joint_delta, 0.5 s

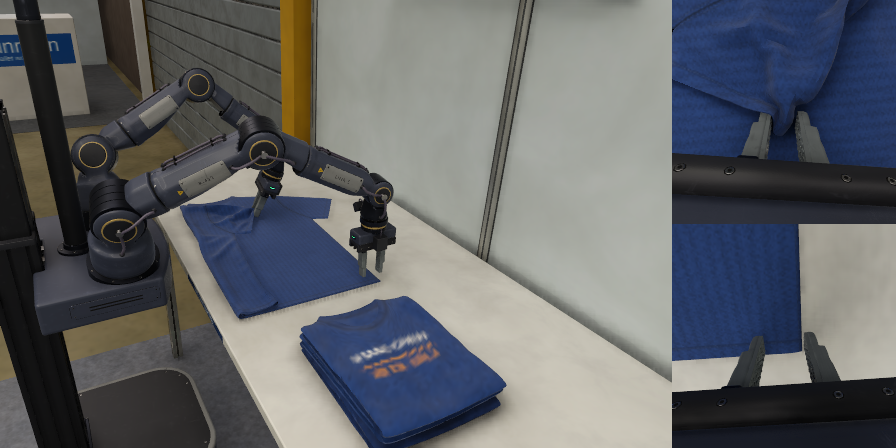R joints 8 60 -10 53 -12 63 82, 631 -334 32, 0 0 -100, 100 0 0, 40. L joints -9 62 -6 70 -15 76 6, 498 153 21, -41 7 -91, 18 98 0, 24. Torso joints 502. Base. Camera -25 -1305 733, 44 78 -44, 88 -48 3

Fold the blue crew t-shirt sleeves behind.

R500500500501500500500500 L497494501476506529501535
